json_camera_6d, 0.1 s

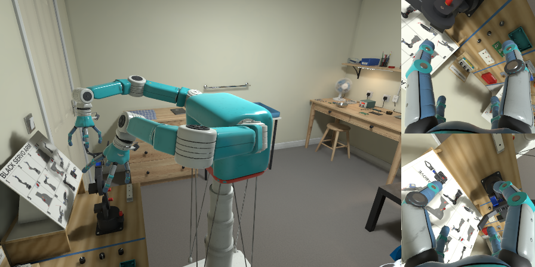R -531 41 1092, -5 97 22, 51 22 -83, 107, tips 0 -60 123, 59 0 123, 0 60 123, -60 0 123. L -324 145 819, -49 83 27, 83 33 45, 126, tips 0 73 123, 73 0 123, 0 -72 124, -73 0 123. Base. Camera 1595, 0 -93 -38
{"right": {"position": [-0.531, 0.041, 1.092], "rotation": [0.859, -0.073, 0.507, 0.510, 0.216, -0.833], "gripper": 0.107, "thumb": [0.000, -0.060, 0.123], "index": [0.059, 0.000, 0.123], "middle": [0.000, 0.060, 0.123], "ring": [-0.060, 0.000, 0.123]}, "left": {"position": [-0.324, 0.145, 0.819], "rotation": [-0.285, -0.447, 0.848, 0.826, 0.334, 0.454], "gripper": 0.126, "thumb": [0.000, 0.073, 0.123], "index": [0.073, 0.000, 0.123], "middle": [0.000, -0.072, 0.124], "ring": [-0.073, 0.000, 0.123]}, "base": [0.000, 0.000, 0.000]}

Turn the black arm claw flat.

{"right": {"position": [-0.539, 0.044, 1.101], "rotation": [0.869, -0.056, 0.492, 0.494, 0.187, -0.849], "gripper": 0.106, "thumb": [0.000, -0.060, 0.123], "index": [0.060, 0.000, 0.123], "middle": [0.000, 0.060, 0.123], "ring": [-0.060, 0.000, 0.123]}, "left": {"position": [-0.324, 0.145, 0.819], "rotation": [-0.285, -0.447, 0.848, 0.826, 0.335, 0.454], "gripper": 0.126, "thumb": [0.000, 0.073, 0.123], "index": [0.072, 0.000, 0.124], "middle": [0.000, -0.072, 0.123], "ring": [-0.073, 0.000, 0.123]}, "base": [0.000, 0.000, 0.000]}
